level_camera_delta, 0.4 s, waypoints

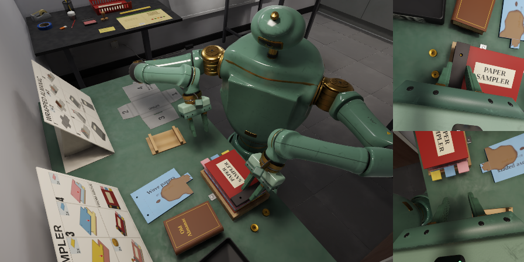R 12 654 603, 20 91 -37, -86 -2 -51, 44. L 168 687 366, -36 91 -21, -51 0 86, 31. Base. Camera 773, 0 74 68, 100 0 0

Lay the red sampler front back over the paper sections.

R500500500500500500500 L500510500500500500469
